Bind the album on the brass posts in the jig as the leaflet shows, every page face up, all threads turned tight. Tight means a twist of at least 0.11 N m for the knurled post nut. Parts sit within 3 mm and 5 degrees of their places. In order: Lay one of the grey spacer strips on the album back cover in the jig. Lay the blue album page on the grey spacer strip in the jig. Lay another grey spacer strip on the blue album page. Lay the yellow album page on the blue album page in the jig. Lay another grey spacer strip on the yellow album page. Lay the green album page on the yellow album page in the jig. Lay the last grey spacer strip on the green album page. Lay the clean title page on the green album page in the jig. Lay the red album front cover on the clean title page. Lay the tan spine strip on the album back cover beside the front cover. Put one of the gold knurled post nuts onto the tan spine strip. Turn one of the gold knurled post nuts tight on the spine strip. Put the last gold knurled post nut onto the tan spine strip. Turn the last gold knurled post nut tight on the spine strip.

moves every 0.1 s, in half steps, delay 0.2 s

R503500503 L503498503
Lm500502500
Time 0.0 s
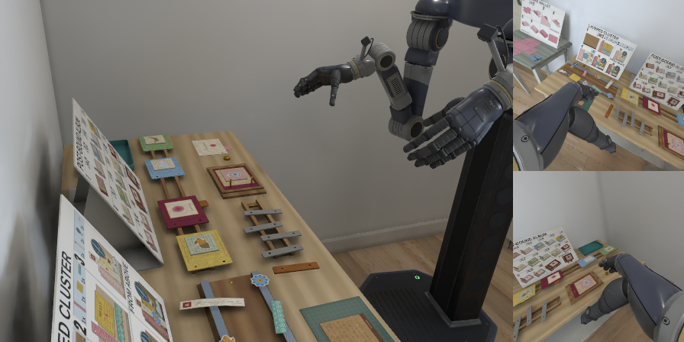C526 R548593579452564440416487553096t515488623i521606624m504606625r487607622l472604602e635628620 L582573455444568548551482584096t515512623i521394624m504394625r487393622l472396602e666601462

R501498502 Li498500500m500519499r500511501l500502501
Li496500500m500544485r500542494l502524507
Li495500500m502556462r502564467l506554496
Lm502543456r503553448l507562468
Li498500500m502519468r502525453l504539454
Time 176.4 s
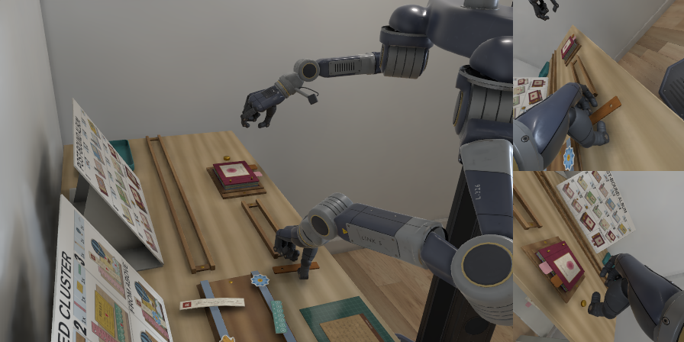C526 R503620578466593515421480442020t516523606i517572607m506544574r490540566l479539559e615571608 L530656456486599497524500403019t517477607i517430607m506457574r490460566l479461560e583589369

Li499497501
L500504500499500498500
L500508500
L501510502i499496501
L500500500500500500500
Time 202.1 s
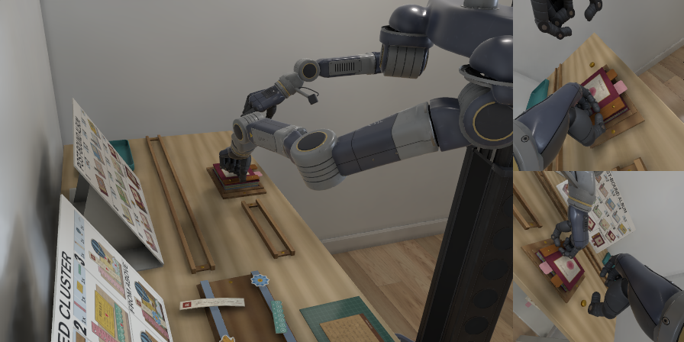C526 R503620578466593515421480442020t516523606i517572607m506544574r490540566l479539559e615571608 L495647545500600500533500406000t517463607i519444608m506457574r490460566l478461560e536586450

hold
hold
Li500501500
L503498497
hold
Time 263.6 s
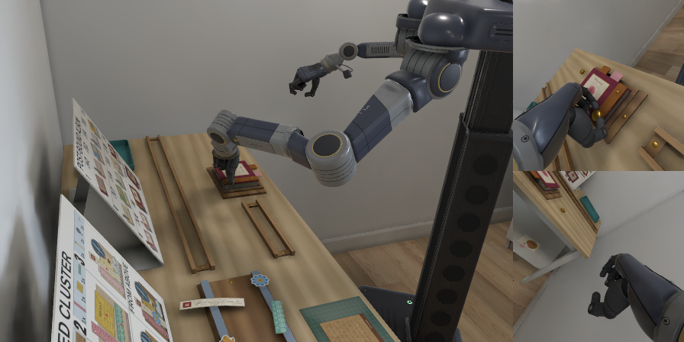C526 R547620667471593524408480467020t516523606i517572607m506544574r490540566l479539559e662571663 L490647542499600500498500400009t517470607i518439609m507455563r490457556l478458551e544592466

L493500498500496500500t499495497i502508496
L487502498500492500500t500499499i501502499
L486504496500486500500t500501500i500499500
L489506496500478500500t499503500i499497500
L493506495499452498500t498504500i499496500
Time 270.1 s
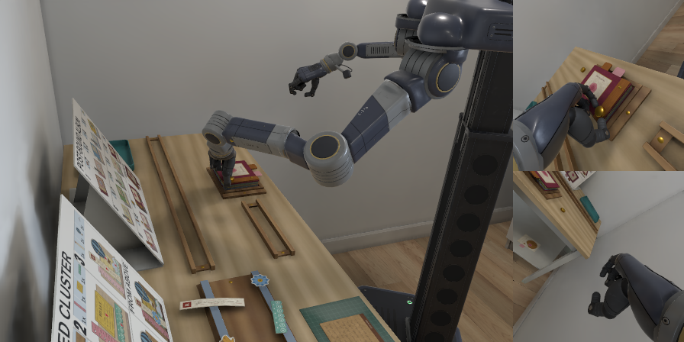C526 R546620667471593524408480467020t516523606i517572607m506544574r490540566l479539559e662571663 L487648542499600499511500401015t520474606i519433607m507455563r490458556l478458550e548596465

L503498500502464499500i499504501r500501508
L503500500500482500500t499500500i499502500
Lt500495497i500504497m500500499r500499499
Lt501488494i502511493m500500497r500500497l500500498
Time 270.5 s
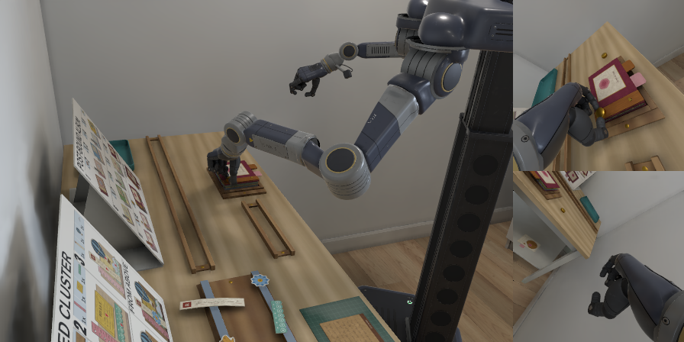C526 R547620667471593524408480467020t516523606i517572607m506544574r490540566l479539559e662571663 L487647542500600500545500411008t518470607i518438608m507456574r490460566l479461559e552598462

Lt502483492i503515491
Lm500500497r500500497l501500497
Lt503482492i504517491m500500497r500500497l501499497
Lm500500497r500500497
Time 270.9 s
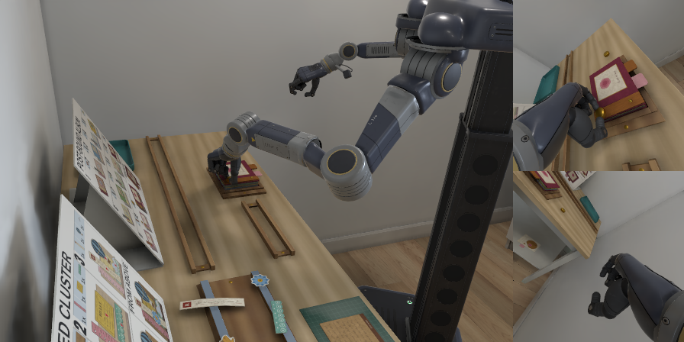C526 R547620667471593524408480467020t516523606i517572607m506544574r490540566l479539559e662571663 L487648541499600500547500412007t517469606i518438607m507456572r490460563l479461558e552598462

Lm500500497r500500497l500500498
Lt503482491i504517490m500500497r500500497l500500498
L502502499500504500500
L502502499500522500500m500500497r500499498l500499498
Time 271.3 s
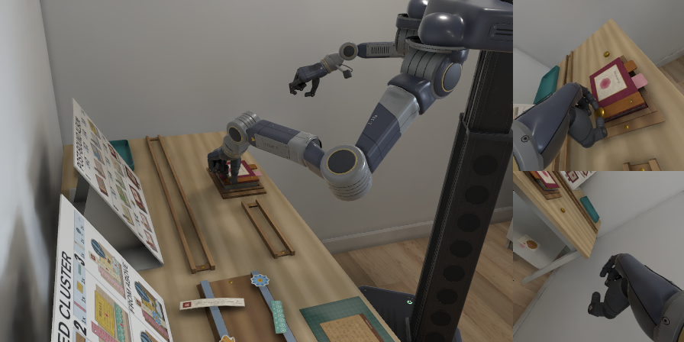C526 R547620667471593524408480467020t516523606i517572607m506544574r490540566l479539559e662571663 L487647542499600500547500412007t517469607i518439608m507456568r490460560l479460555e552598462

L502502499500544500500
L502504499500554500500m500500497r499499498l500499498
L503504500498556501500
L502504499497556500500e463476530
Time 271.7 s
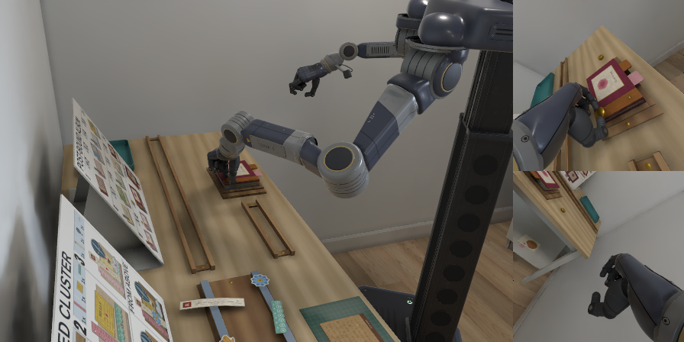C526 R547620667471593524408480467020t516523606i517572607m506544574r490540566l479539559e662571663 L487647542500600500527500404007t519469607i518438608m507456565r491459558l479460552e548596464

L503504497499552498500t500483490m500499499r500498499l500499499
L503504497500532500500
L502504496500512500500
hold
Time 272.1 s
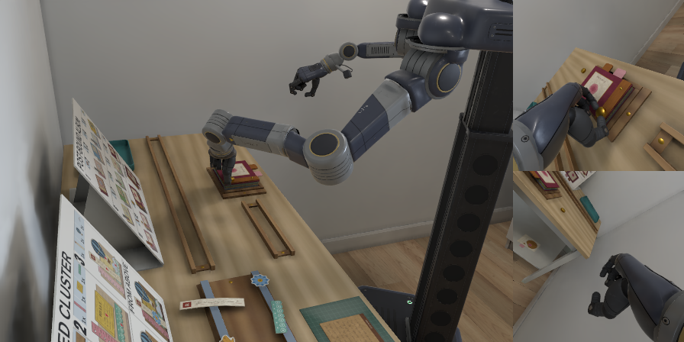C526 R547620667471593524408480467020t516523606i517572607m506544574r490540566l479539559e662571663 L487647543500600500489500401007t520469607i518438608m507456563r490458556l478459551e542592470

hold
L502500499500500500500
hold
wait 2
L502502496498498501500t499485493i503515491
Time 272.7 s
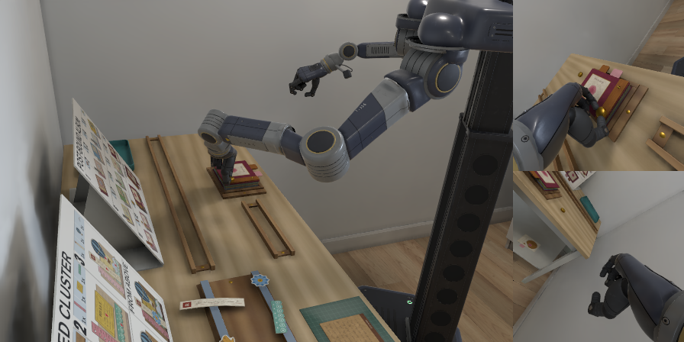C526 R547620667471593524408480467020t516523606i517572607m506544574r490540566l479539559e662571663 L487647543500600501487501401007t520469607i518438608m507455563r490457556l478458551e542592470

L503502495498496501500t499494497i501507497
L503504495497490500500t500501500i500499500
L502506496499482498500t501502500i500498500
L502504496500458500500t501504501i500497500
L502500496500434500500t500505501i499496500
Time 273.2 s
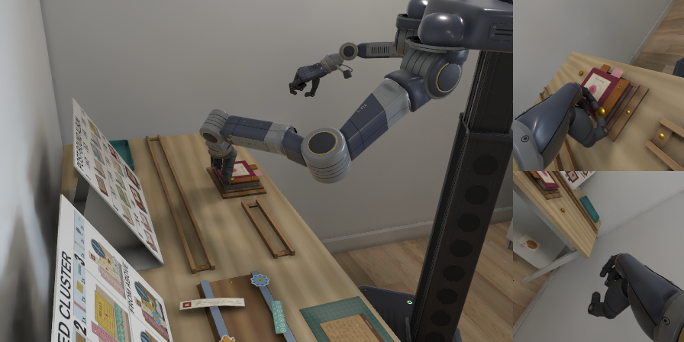C526 R547620667471593524408480467020t516523606i517572607m506544574r490540566l479539559e662571663 L487647542499600500491500400008t519469607i518438608m507455563r490457556l478458551e542592469

L503498497501424502500t499506502i499495500m500501504r500500503l500501503e539518463
L503498497501426502500t497497500i500505500m499501512r500503510l501503509
L502496499503442500500t498494499i501506500
L502498499503464500500
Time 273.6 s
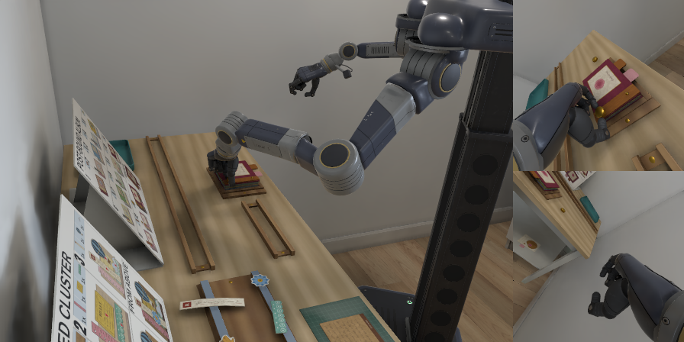C526 R547620667471593524408480467020t516523606i517572607m506544574r490540566l479539559e662571663 L487648541500600499540499408016t519475608i517433608m507456565r490458557l478459552e551597462

L503500500500482500500t500500499i500501499m500500502r500500502
Lt501495497i501506497m500500499r500499499l500500499
Lt501489495i502511494m500500497r500500497l500500497
L502498499t502484492i503514492m500500497l501500497
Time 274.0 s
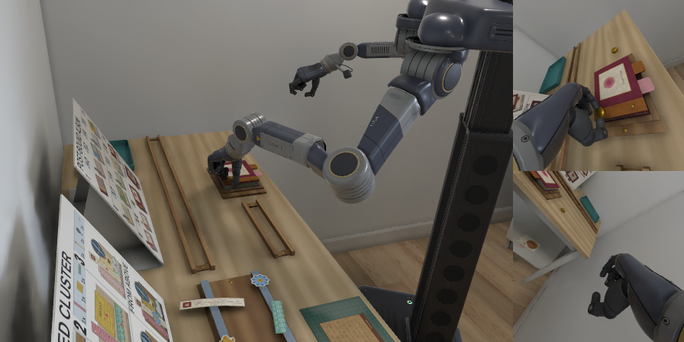C526 R547620667471593524408480467020t516523606i517572607m506544574r490540566l479539559e662571663 L487648541500600500561500421009t517471607i518438608m506457574r490460566l479461560e553599461

Lt502484492i503514492m500500497r500500497
Lt502483491i503515491m500500497r500500497l501499497
Li501516490m500500497
Lm500500497r500500497
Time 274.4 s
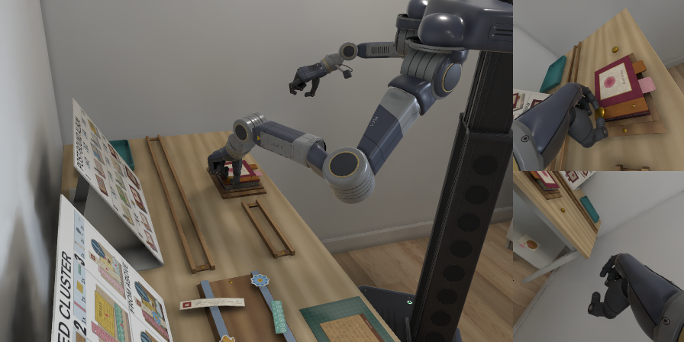C526 R546620667471593524408480467020t516523606i517572607m506544574r490540566l479539559e662571663 L487648541500600499561500421008t518470607i522439608m506457571r490460562l479461556e553599461

Lm500500497r500499497l500500498
L500500500500504500500
L501500502500524500500m500500497r500499498l500500498
L501500502500544500500
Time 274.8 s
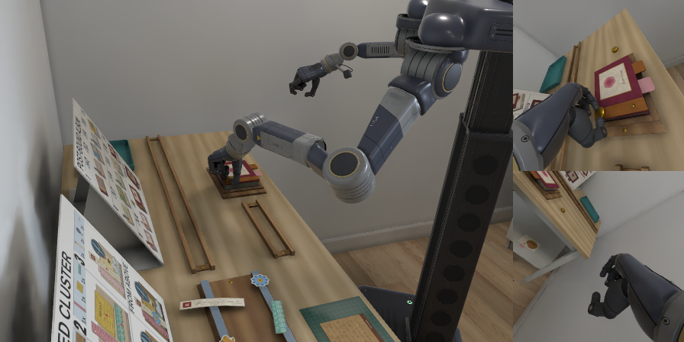C526 R547620667471593524408480467020t516523606i517572607m506544574r490540566l479539559e662571663 L487648541500600499561500420007t517469607i518439608m506457567r490460559l479460554e553599461

L501502502500552500500t502486492i503514492m500499497r499499498l500499499
L503502500497554500500t499489494i502511494l500499499
L503502500497556500500t499487493i502513493e466476522
L506502500500554500500t499486492i502514491m500499499r500498499l500499499
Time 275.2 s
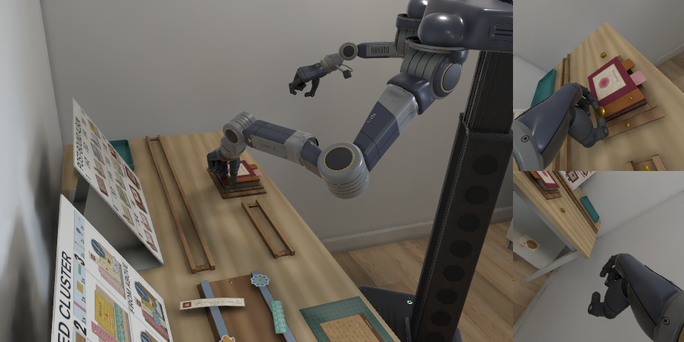C526 R546620667471593524408480467020t516523606i517572607m506544574r490540566l479539559e662571663 L487648542500600500532500405007t520469607i519439608m506456564r490459557l479460552e548595464

L506502498500534500500t499484491i503515491
hold
Li501516490
hold
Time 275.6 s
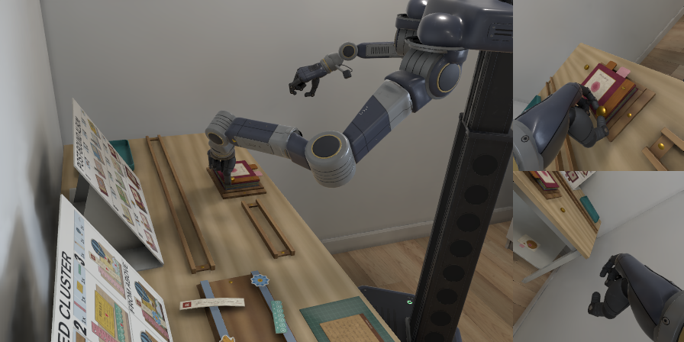C526 R546621667471593524408480467020t516523606i517572607m506544574r490540566l479539559e662571663 L486648542499600500503500400008t520469607i522438608m506455562r490457556l478459551e544593467

L502498499500500500500
hold
hold
hold
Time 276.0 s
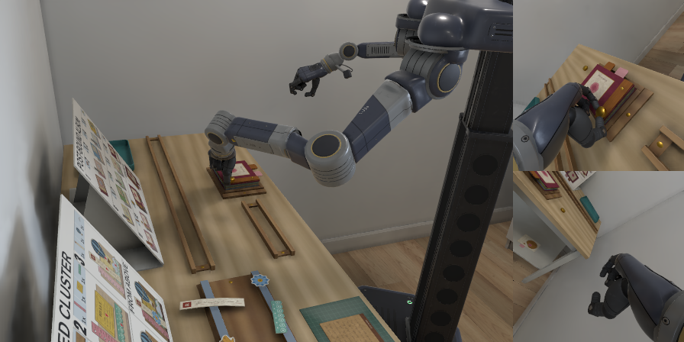C526 R547620667471593524408480467020t516523606i517572607m506544574r490540566l479539559e662571663 L487648542499600500502500400007t516468607i519438608m506455562r490457556l478459551e544593467

hold
Lt504485493
L505500496500498500500t502493497i501508496
L507502496499496498500t499500500i500500501
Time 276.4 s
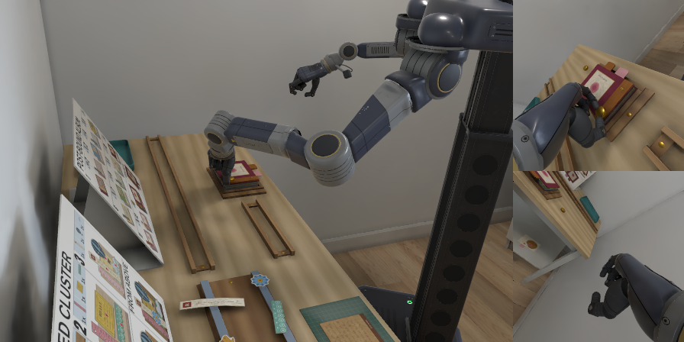C526 R547620667471593524408480467020t516523606i517572607m506544574r490540566l479539559e662571663 L487648542499600500502500400007t516468607i519438608m506455562r490457556l478459551e544593467

L506500498499490498500t500502500i500498500
L503500497500480497500t500504501i500497500
L503500497502456499500t500505500i500496499
L503498497500434500500t500505500i499495499m500501503r500502502l500501502
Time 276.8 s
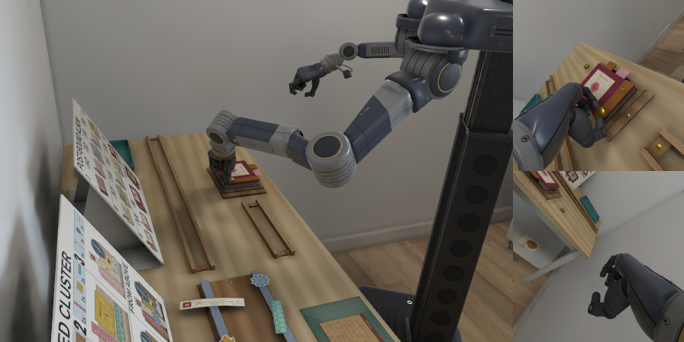C526 R547620667471593524408480467020t516523606i517572607m506544574r490540566l479539559e662571663 L487648542501600499511499401010t516470607i519437608m506455562r490457556l478458551e545594466

L505498496500424500500t501503500i499496500m500502507r500501504l500501503e532512472
L503498497501426502500t502495500i499505500m500501512r500503510l501502509
L503498500501444502500t502489499
L503498500501464502500t501495499i500502499m500500505r500501506l501501505
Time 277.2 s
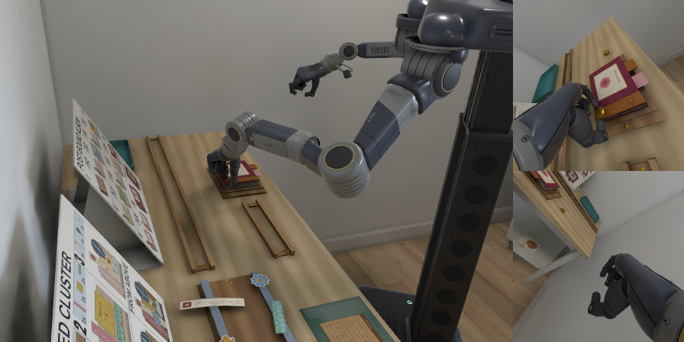C526 R547620667471593524408480467020t516523606i517572607m506544574r490540566l479539559e662571663 L487648541501600499559499420014t517474607i518433608m506457569r490459560l478460554e552597461

L500498500500482500500t501495497i501504497m500500499r500499500l501500500
L501498502500494500500t502489494i502510494m500500497r500500497l500500497
Lt502484491i502514492m500500497r500500497l501500497
Li502512494m500500497r500500497
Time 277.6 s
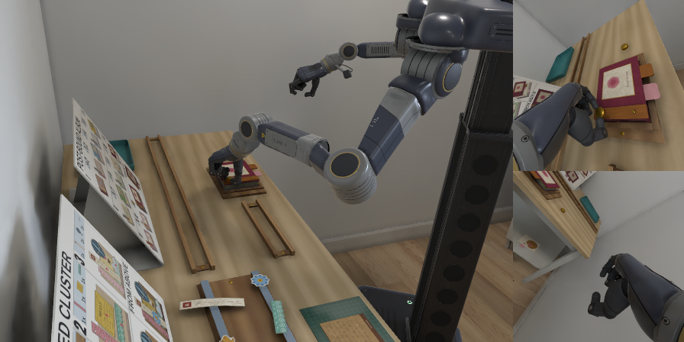C526 R547620667471593524408480467020t516523606i517572607m506544574r490540566l479539559e662571663 L487648541500600500572500431007t517470606i518438606m506457572r490459565l479461558e554599461

Lt503482491i503515493m500500497r500500497l501499498
Lm500500497l500500498
Lm500500497r500500497l500500498
Lt502482490m500500497r500500497l500500498
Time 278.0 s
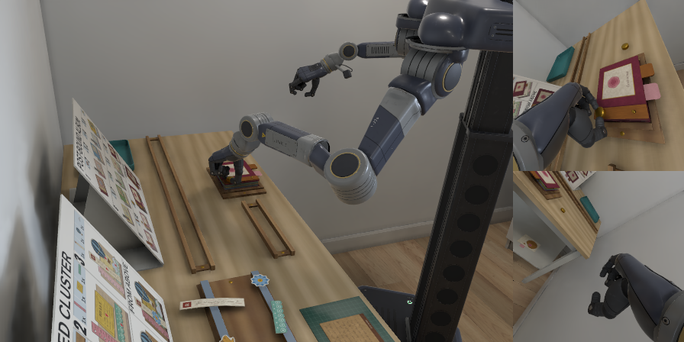C526 R547620667471593524408480467020t516523606i517572607m506544574r490540566l479539559e662571663 L487648541500600500573500431007t518469607i519438607m506456569r490460561l479460555e554599461

hold
L504498505499504498500m500500497r500499498l500499498
L504500505499524498500
L503500503499546498500
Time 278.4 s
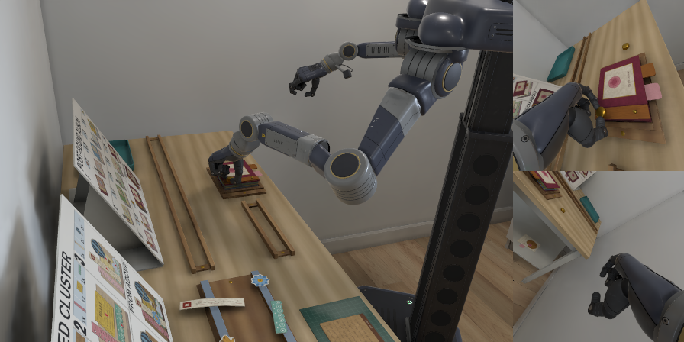C526 R547620667471593524408480467020t516523606i517572607m506544574r490540566l479539559e662571663 L487648541500600499572500431007t518469607i520438607m506456565r490460558l479460553e554599461

L503500503500556500500i501515491m500499498r499499499l500499499
L503500503500556500500
L503500503499556498500
L504500502499554498500r500499499l500499499e470482521
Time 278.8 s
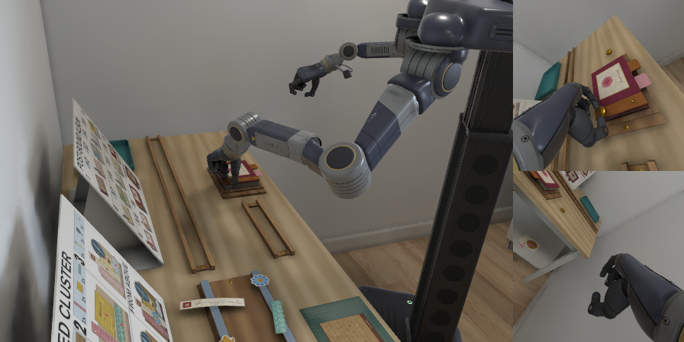C526 R546620667471593524408480467020t516523606i517572607m506544574r490540566l479539559e662571663 L487648541500600499542499409007t520469607i518438607m506456563r490459557l478459552e550595461

L504500502502534499500
L507500502
hold
Lt498484491r500499499
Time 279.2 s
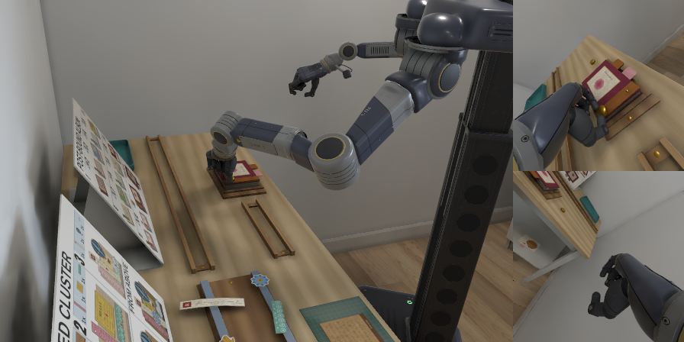C526 R546620667471593524408480467020t516523606i517572607m506544574r490540566l479539559e662571663 L487648542500600500518500402006t521468606i518438607m506455562r490458556l478458551e546593464

Lt500491496i502509496m500500501r500500501
Lt500499499i500499499m500500502r500501502l500500501
Lt501503500i500495500m500500503r500501503l500501502
hold
Lm500500502r500500502l501501502
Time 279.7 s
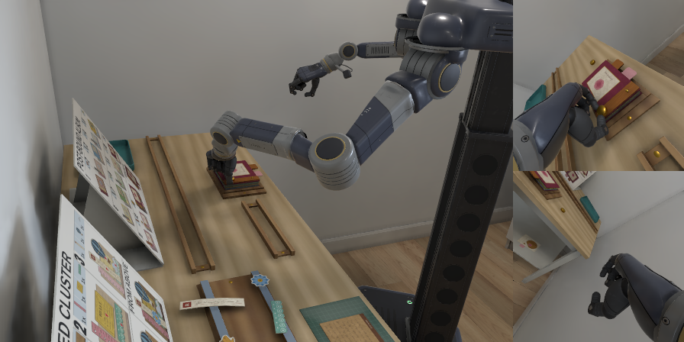C526 R546620667471593524408480467020t516523606i517572607m506544574r490540566l479539559e662571663 L487648542501600500518500402006t520468606i518438607m506455564r490458557l478458551e546593464

Lm500500502r500500502
Ll501500502
Lt500498499i500503499m500500502
Lt500493498i501508498r500500501
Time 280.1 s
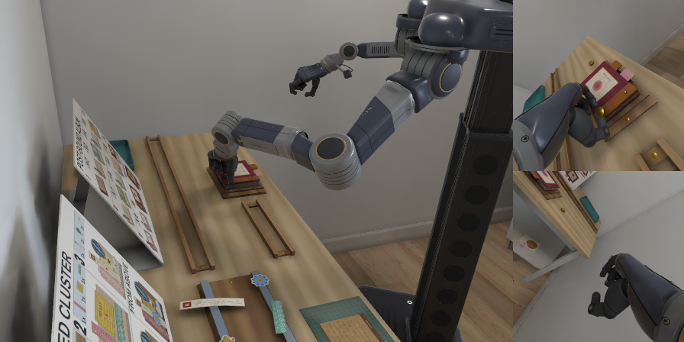C526 R547620667471593524408480467020t516523606i517572607m506544574r490540566l479539559e662571663 L488648542501600500518500402011t521471607i518433608m506455566r490459560l478459554e546593464

Lt500488496i502513496
Lt497487496i502513496r500501501
Li502512495l500500501
Lm500500501
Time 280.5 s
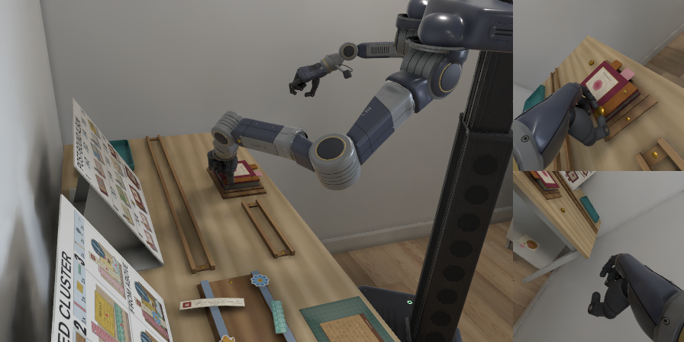C526 R547620667471593524408480467020t516523606i517572607m506544574r490540566l479539559e662571663 L487648542501600500518500402008t521469606i518437607m506455568r490458561l479459555e546593464

Lt498487494i503512494
Lt497487494
Lr500500501
Lt497486494i502513494
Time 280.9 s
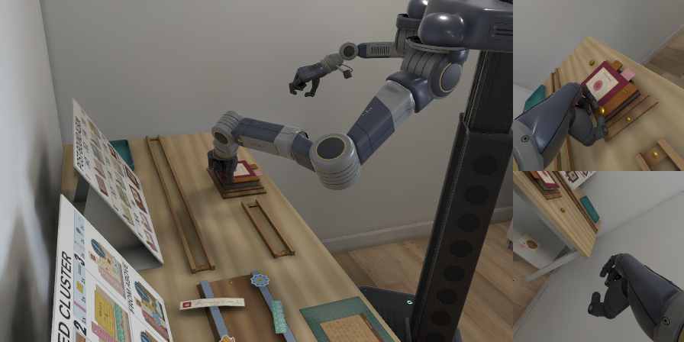C526 R547620667471593524408480467020t516523606i517572607m506544574r490540566l479539559e662571663 L487648542501600500518500402007t519468607i518437608m506456569r490459562l478459556e546593464

hold
hold
Lt495498499i503503499
Lt495500498i504501498
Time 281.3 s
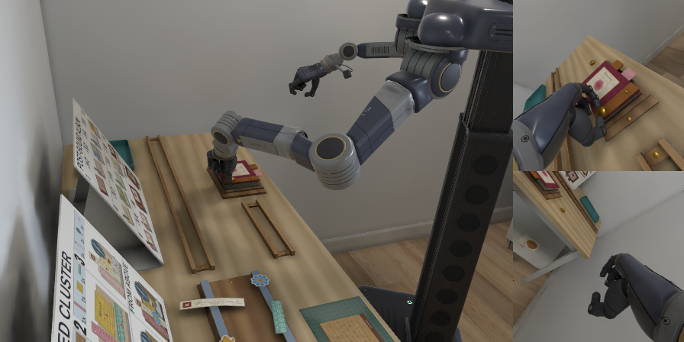C526 R547620667471593524408480467020t516523606i517572607m506544574r490540566l479539559e662571663 L487647542501600500519500402006t516467608i524437609m506455569r490459562l478459556e546593464

Lt494501498i504499498
Lt498502499i501497499
Lt503502500i497497500
Lt508502500i493497500
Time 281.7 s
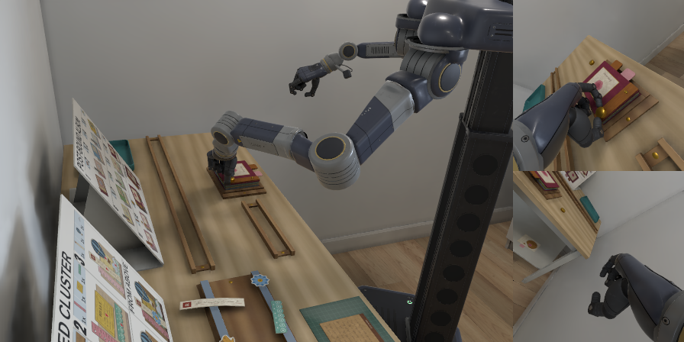C526 R547620667471593524408480467020t516523606i517572607m506544574r490540566l479539559e662571663 L487648542501600500518499402007t510468606i528437607m506455569r490459562l478459556e546593464

Lt510502500i491498500
Lt507500500i493500500
Lt504496499i497505499
Lt501490497i500511497
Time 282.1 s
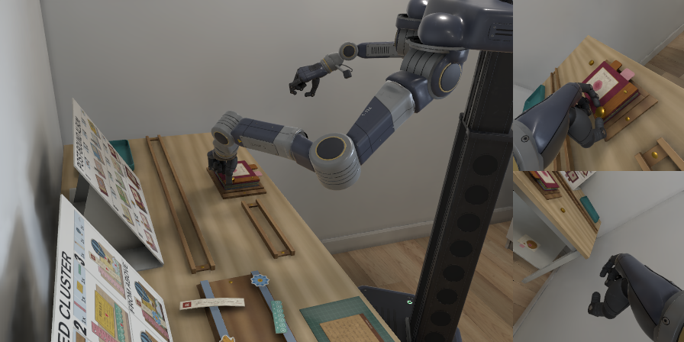C526 R547620667471593524408480467020t516523606i517572607m506544574r490540566l479539559e662571663 L487648542501600500518499402011t518470606i520434607m506455569r490459562l478459556e546593464

Lt501486495i502514495
Lt498488496
hold
hold
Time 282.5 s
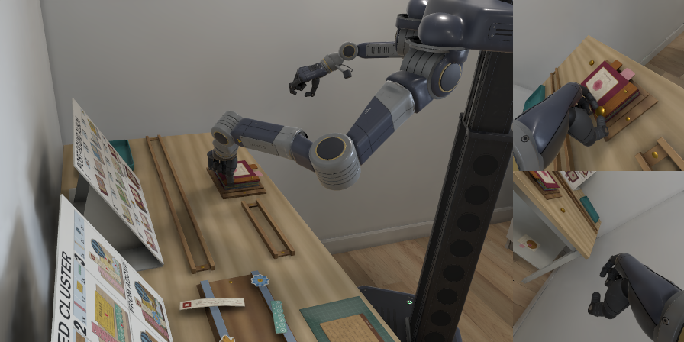C526 R547620667471593524408480467020t516523606i517572607m506544574r490540566l479539559e662571663 L487648542501600500518500402007t519468607i518438608m506455569r490459562l478459556e546593464

Lt499488494i503512494
hold
Lt499488494
Li502512494
hold
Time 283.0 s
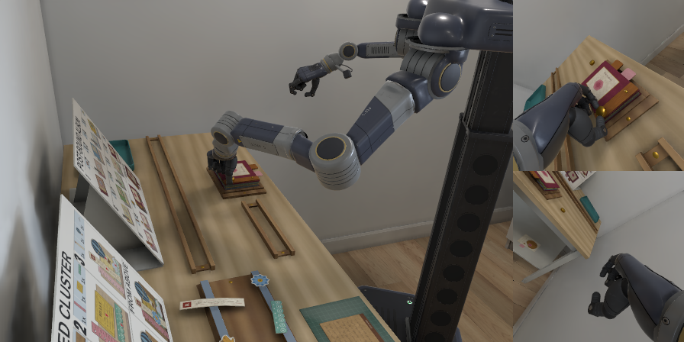C526 R546620667471593524408480467020t516523606i517572607m506544574r490540566l479539559e662571663 L487648542501600500519500402007t518468607i519437608m506455569r490459562l478459556e546593464

hold
Lt499501499i502500499
Lt498502499i502497499
hold
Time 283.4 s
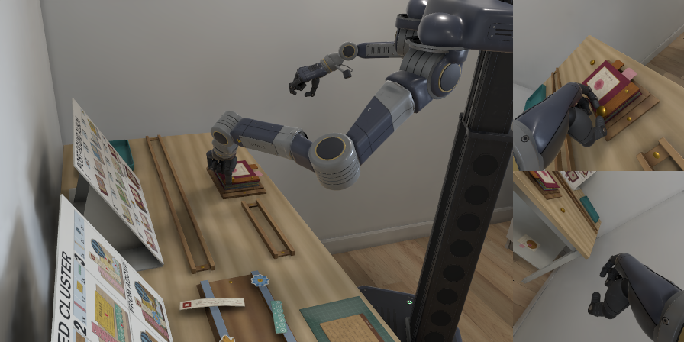C526 R546620667471593524408480467020t516523606i517572607m506544574r490540566l479539559e662571663 L487648542501600500519500402006t517467607i521437608m506455569r490459562l478459556e546593464

Lt501502500i500497500
L502498499t503501500i497499500
Lt505501500i496499500
Lt505500500i496500500
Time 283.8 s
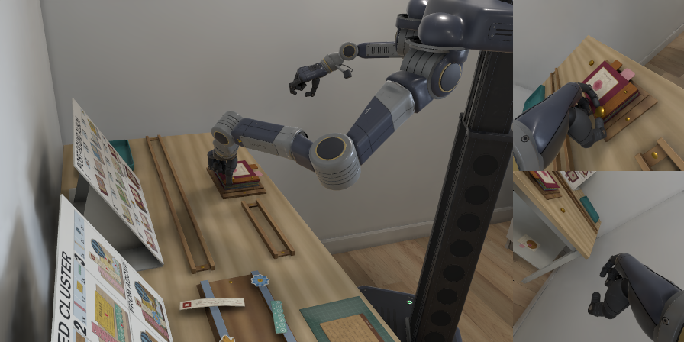C526 R547620667471593524408480467020t516523606i517572607m506544574r490540566l479539559e662571663 L488648542501600500518499402011t517470607i522434607m506455569r490459562l478459556e546593464

Lt503497499i498503499
Lt501492497i500509497
Lt500487496i502513496
Lt498488496i502512496
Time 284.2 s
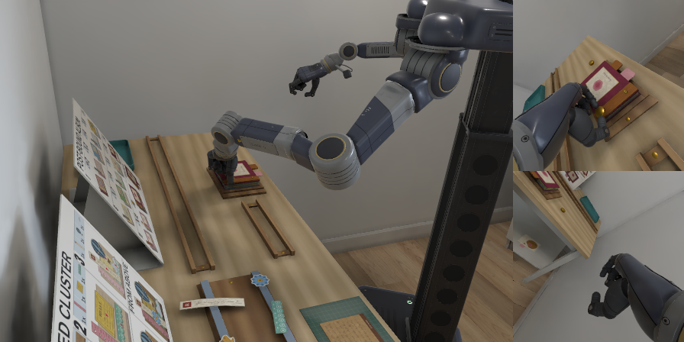C526 R547620667471593524408480467020t516523606i517572607m506544574r490540566l479539559e662571663 L487648542501600500518499402010t521470606i518435607m506455569r490459562l478459556e546593464

hold
Lt498488495i502512495
hold
Li503512494
Lt499488494
hold
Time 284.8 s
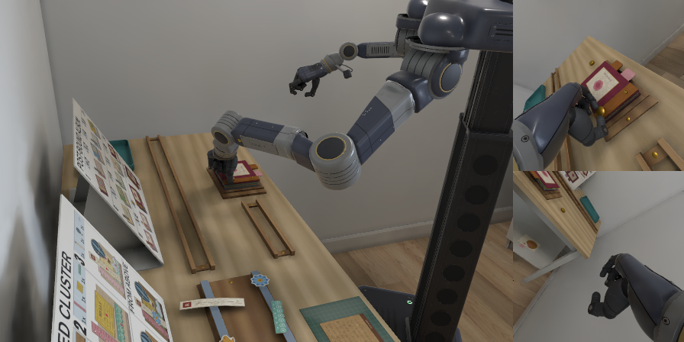C526 R547620667471593524408480467020t516523606i517572607m506544574r490540566l479539559e662571663 L487647542501600500518500402007t519468607i518437608m506455569r490459562l478459556e546593464

Lt498488494
hold
Lt499500499i501501499
Lt499501499i501498499
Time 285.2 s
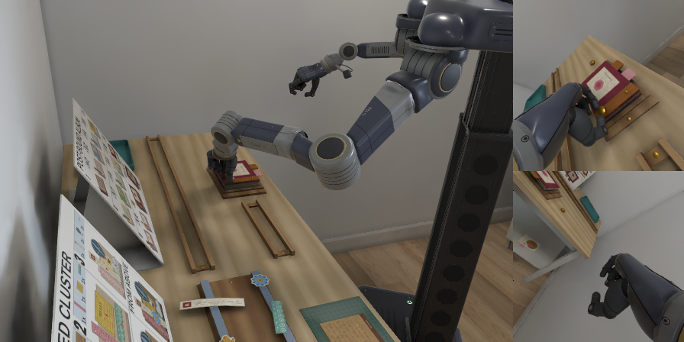C526 R547620667471593524408480467020t516523606i517572607m506544574r490540566l479539559e662571663 L487647542501600500519500402007t519468607i519437608m506455569r490459562l478459556e546593464

Lt499502499i501496499
Lt500502499
L502498499t501501499i499498500
Lt503501500i498500500
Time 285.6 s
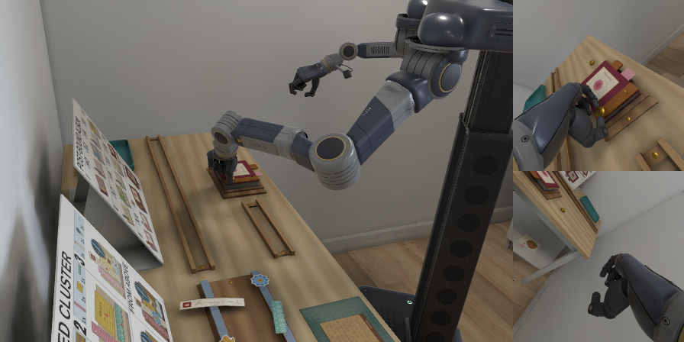C526 R547620667471593524408480467020t516523606i517572607m506544574r490540566l479539559e662571663 L487648542501600500518500402010t518470607i520434607m506455569r490459562l478459556e546593464

Li497500500
Lt502499500i498502500
L502498499t500494499i500507499
Lt500488497i502512497
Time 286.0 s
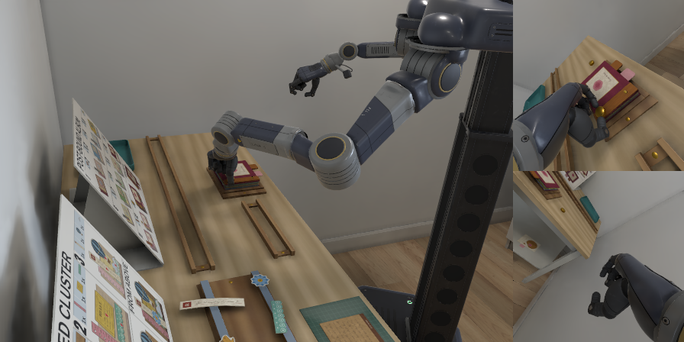C526 R547620667471593524408480467020t516523606i517572607m506544574r490540566l479539559e662571663 L487648542501600500518499402012t521471606i518433607m506455569r490459562l478459556e546593464

Lt500486496i502513496
Lt498488495i502512495
hold
hold
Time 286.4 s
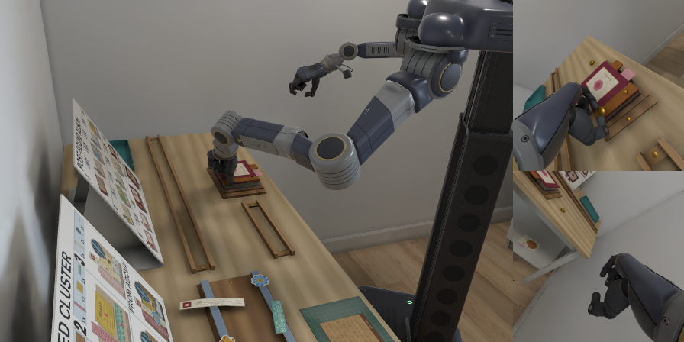C526 R547620667471593524408480467020t516523606i517572607m506544574r490540566l479539559e662571663 L487647542501600500518500402007t520468607i518437608m506455569r490459562l478459556e546593464

hold
hold
Li503512494
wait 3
Lt500491496i500509496
Lt500498498i500502498
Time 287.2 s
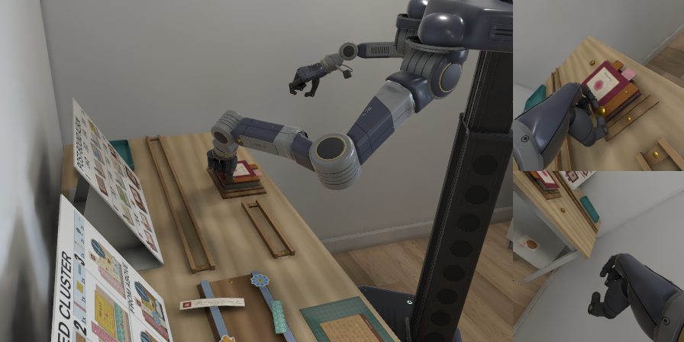C526 R547620667471593524408480467020t516523606i517572607m506544574r490540566l479539559e662571663 L487647542501600500519500402007t520468607i519437608m506455569r490459562l478459556e546593464

Lt500502499i500497499
hold
Lt501502500i500497500
L502498499i499498500
hold
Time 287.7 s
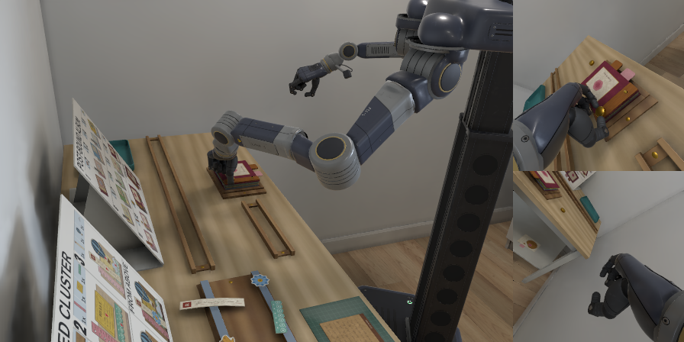C526 R547620667471593524408480467020t516523606i517572607m506544574r490540566l479539559e662571663 L487648542501600500518499402011t520470606i519434607m506455569r490459562l478459556e546593464

Li500501500
Lt498501500i500501500m500501502r500500502l500501501
Lt497502500i499500500m500501505l500502503
Lr500500502
Lt498503500i499498500r500500502l501501503
Lt499502500
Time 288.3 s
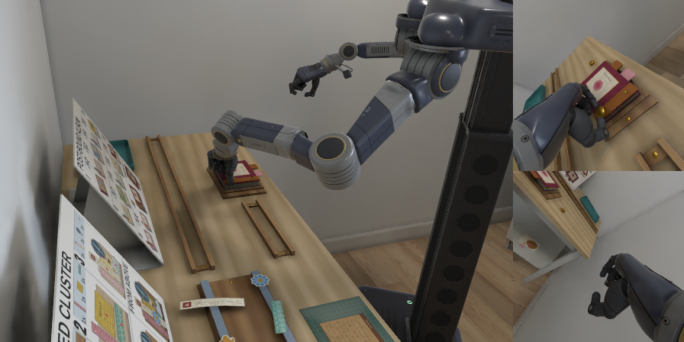C526 R547620667471593524408480467020t516523606i517572607m506544574r490540566l479539559e662571663 L487647542501600500518499402012t519472606i518434607m506457572r490459564l478460558e546593464

Lm500500501
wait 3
L502498499500496500500
L505498503501490502500
L510500505501480502500
